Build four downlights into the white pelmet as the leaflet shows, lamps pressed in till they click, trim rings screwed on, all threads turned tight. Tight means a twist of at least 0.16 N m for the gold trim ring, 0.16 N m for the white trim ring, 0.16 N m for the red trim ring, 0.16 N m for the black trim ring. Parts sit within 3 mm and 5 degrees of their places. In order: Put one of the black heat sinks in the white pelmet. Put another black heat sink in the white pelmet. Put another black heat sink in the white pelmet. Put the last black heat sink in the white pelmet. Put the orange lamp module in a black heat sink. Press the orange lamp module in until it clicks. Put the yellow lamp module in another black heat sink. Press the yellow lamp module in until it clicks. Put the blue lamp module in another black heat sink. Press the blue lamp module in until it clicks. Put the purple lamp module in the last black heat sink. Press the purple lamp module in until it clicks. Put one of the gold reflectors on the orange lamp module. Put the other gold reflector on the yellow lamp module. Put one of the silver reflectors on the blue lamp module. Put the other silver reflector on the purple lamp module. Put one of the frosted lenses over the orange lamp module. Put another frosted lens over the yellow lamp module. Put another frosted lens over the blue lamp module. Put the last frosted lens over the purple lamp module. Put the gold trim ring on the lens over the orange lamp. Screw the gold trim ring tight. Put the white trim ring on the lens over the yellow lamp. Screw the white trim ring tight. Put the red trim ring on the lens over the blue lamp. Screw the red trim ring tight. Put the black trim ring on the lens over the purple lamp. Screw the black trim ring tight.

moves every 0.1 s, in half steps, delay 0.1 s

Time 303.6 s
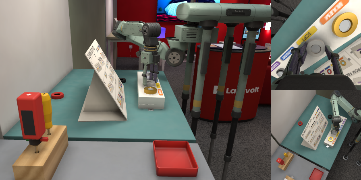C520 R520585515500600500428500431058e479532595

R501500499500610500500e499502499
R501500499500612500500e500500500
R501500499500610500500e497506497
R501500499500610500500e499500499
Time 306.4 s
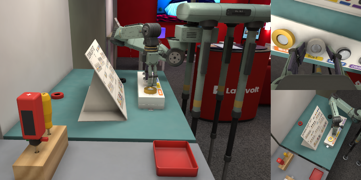C520 R520586515500600499461501592067e475542592

R500500500500392500500e500502497
R500500500500392500500e501496501
R500500500500392500500e499502499
R500498500500392500500e499502499
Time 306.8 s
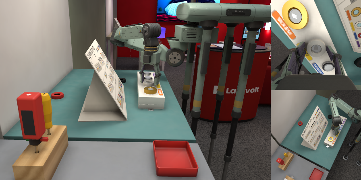C520 R520586515500600500412501548067e475542592

R500500500500392500500e500500500
R500500500500390500500e499502499
R500500500500392500500e501496501
R500500500500390500500e500500500
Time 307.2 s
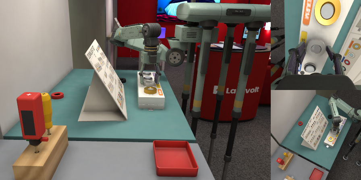C520 R520585515500600500407500463067e475542591

R500500500499394501500e500500500
R500500500499394501500e500500500
R500500500500392500500e499504499
R500500500500392500500e501498501
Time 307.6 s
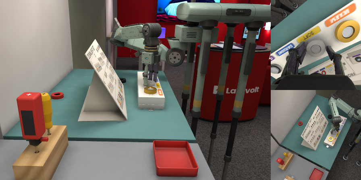C520 R520586515500600500459500409067e475542591

R500500500500390500500e500500500
R500500500500392500500e500498500
R500500500500396500486e499504499
R500500500500422500500e497506500
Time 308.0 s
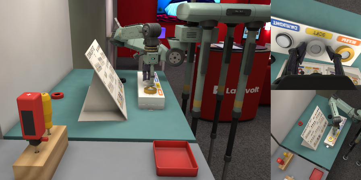C520 R520585515500600500535500406067e475542591

R500500500500454500500
R500500500500480500500
hold
hold
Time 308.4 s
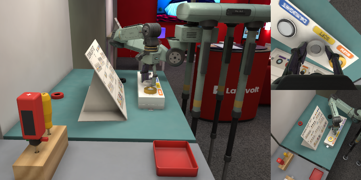C520 R520585515500600500561500421058e474544590

R501500499500542500492e507476513
R501502499500584500500
R501502499500604500500e522442523
R500502500500604500500
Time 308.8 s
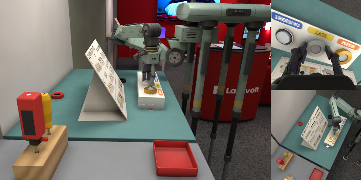C520 R520585515500600500528500404058e476540592

R500502500500604500500e514468512
R500502500500606500500e507486507
R500502500500606500500e501496501
R501502499500604500500e499502499
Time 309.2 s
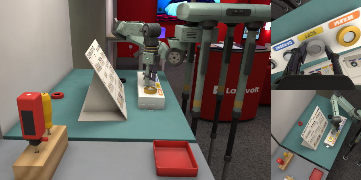C520 R520586515500600500455500411058e479532595

R501502499500602500500e500498500
R501502499500606500500e499502499
R501502499500606500500e494510497
R503502500500604500500e497504500
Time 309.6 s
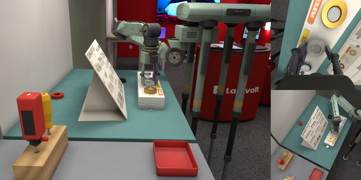C520 R520586515500600500407500464058e479532595

R503502500500604500500e499504499
R503502500500606500500e501498501
R503502500500604500500e500500500
R503502500500604500500e499502499
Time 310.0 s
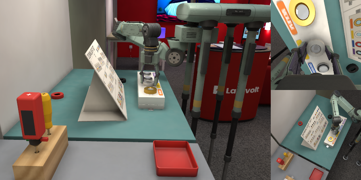C520 R520586515500600500407500537058e479533595

R503502500500604500500e501496501
R501502499500600500500e499502499
R501502499500578500500e499502499
R501500499500554500500
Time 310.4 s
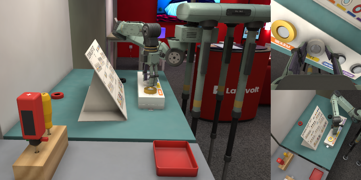C520 R520586515500600500455500589058e479532595

R501500499500526500500
hold
hold
R501500499500502500514
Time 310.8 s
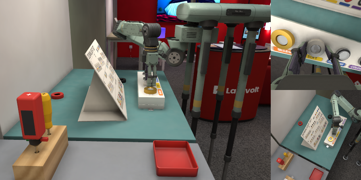C520 R520586515500600500470500595058e479532596

hold
R501500499
hold
hold
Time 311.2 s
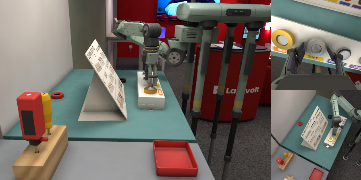C520 R520586515500600500471500596072e480531595

hold
R495484507
R488470514
R473466530
R456472549
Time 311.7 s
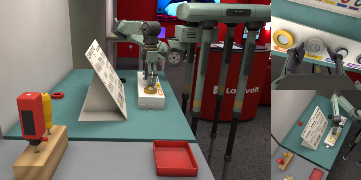C520 R519583516500600500471500596072e480531597

R441474569
R432474577
R429474582e540518599
R428478584500502500503e554502597
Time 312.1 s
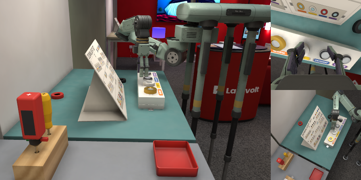C520 R508577529500600499471501596072e483537613

R429480585e566490594
R430482587e569488583
R429484588503500500500e574480576
R430488587e567488563
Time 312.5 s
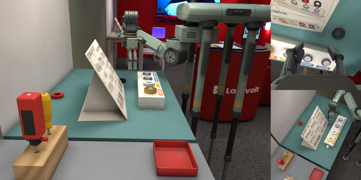C520 R493572546501600499472501596075e496537633

R433490587e566486553
R433492589e558498547
R433492589e555492539
R433494587501502501500e550490530
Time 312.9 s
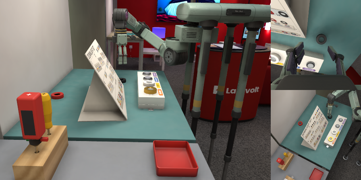C520 R479570564501600499471501596075e509535646

R443494574e536494521
R455496561e519506515
R470498539e508508509
R481500523
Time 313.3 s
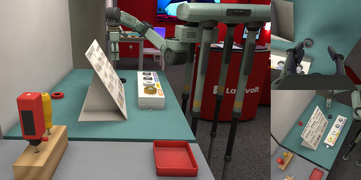C520 R467569580501600499472501596075e517535651

R490500510
R497500503
hold
hold
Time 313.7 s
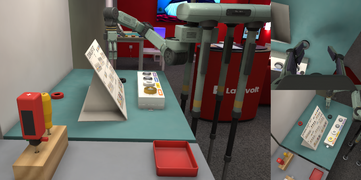C520 R465569583501600500472500596075e517536651

B502503500
B509510500
B518520500
B526528500
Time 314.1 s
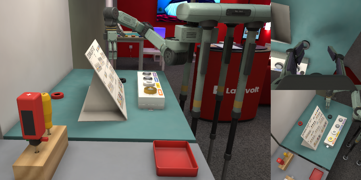C520 R464569582500600500472500596075e516535650

B528530500
B525528500
B518519500
R501498501 B508509500
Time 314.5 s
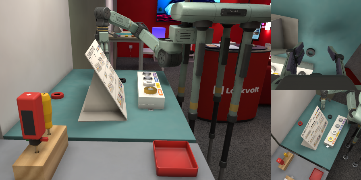C520 R453569569500600500472500596075e505535638

hold
hold
hold
hold
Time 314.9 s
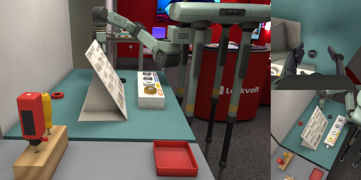C520 R451569567500600500472500596075e503535635

hold
hold
R483500497500502500500
R464498490
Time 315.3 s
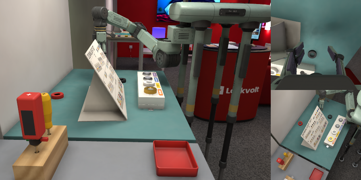C520 R451569567500600500472500596075e503535636

R441498484500504500500
R426498479500506500500
R410498474501508501500e447486451
R404496467501510501500
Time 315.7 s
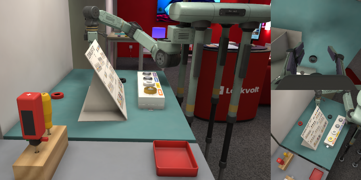C520 R438568564501600500476500597075e496535630

R404496453500510503500
R410500436500510503500
R429502421500510503500e439492420
R444502405500510503500e445490414
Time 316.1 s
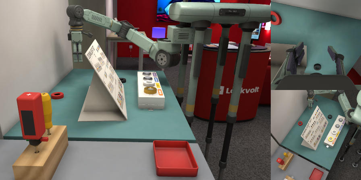C520 R419568553501600500483500598075e482533616

R464504397500510503500e454492418
R477506393500510503500e459496418
R486506390500510503500e465498421
R490508386499508501500e468500415
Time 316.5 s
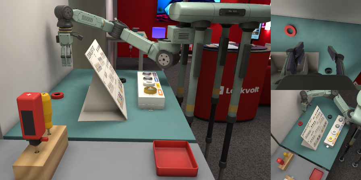C520 R412569532501600500490500599075e472532598

R493508389499508501500e472500414
R493508392499508501500e475502411
R493504411500508503500
R494504429
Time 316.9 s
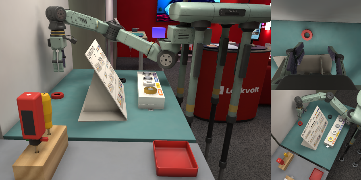C520 R411570509501600500496500600075e466532580

R497504459499504501500
R498502477
hold
R499500496
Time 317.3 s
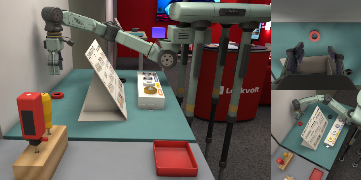C520 R410571501500600500498500600075e464533571

hold
R500500500
hold
hold
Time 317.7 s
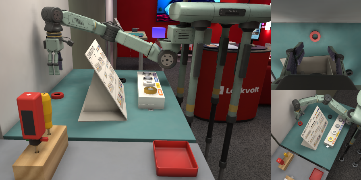C520 R410571501500600500498500600075e464533570

hold
Re504488499
Re513468496
Re520454495
Re523450492
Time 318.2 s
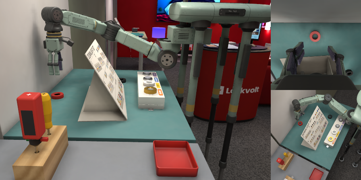C520 R410571501500600500498500600075e465530570

Re522454491
Re523454487
hold
hold
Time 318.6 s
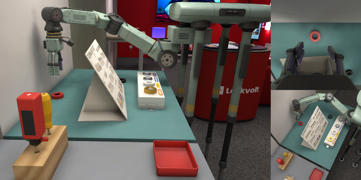C520 R410571501500600500498500600075e470520568

hold
R496530498
R493560498e474546513
R489580497e464570517
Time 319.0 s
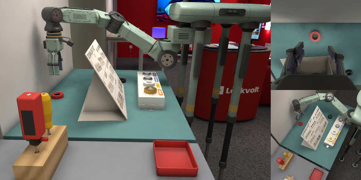C520 R410572501500600500498500600075e470520568

R489580497e465574516
R489574497500500500500
R492572497
R494560497
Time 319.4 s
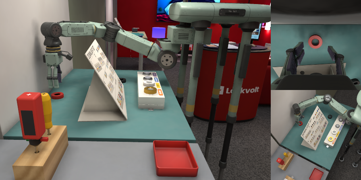C520 R408589501500600500498500600075e464533571

R499546499
R500524500
hold
hold
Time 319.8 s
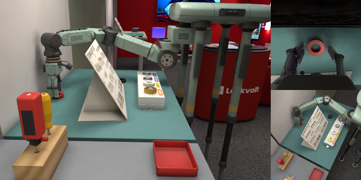C520 R407599500500600500498500600075e462538572

hold
Re504482496
Re512462489
Re518448484
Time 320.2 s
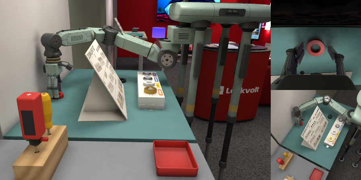C520 R407599500500600500498500600075e462537572

Re519448479
Re519450477
Re522454474
Re522456471
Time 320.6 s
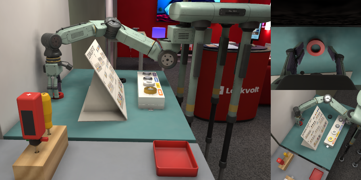C520 R407599500500600500498500600075e466527568

Re518466475
hold
hold
hold
